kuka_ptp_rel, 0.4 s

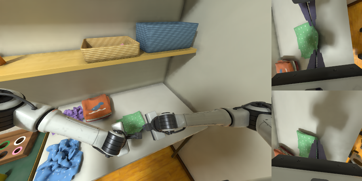R joints 60 49 -93 125 -146 67 166, 425 -136 828, 43 17 -89, -88 -13 -45, 4. L joints 88 11 -122 116 -139 68 39, 405 -4 830, 47 -13 -87, -88 -13 -45, 4. Torso joints 400. Base. Head -12 40. Camera 153 -18 1378, 75 -16 -64, -21 -98 0

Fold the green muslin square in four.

R: PTP_REL {A1 -0.69, A2 0.26, A3 0.17, A4 0.26, A5 -0.59, A6 0.00, A7 0.04}
R: GRIP(0.0)
L: PTP_REL {A1 -0.32, A2 -0.19, A3 -0.15, A4 0.11, A5 -0.39, A6 0.26, A7 0.40}
L: GRIP(1.2)
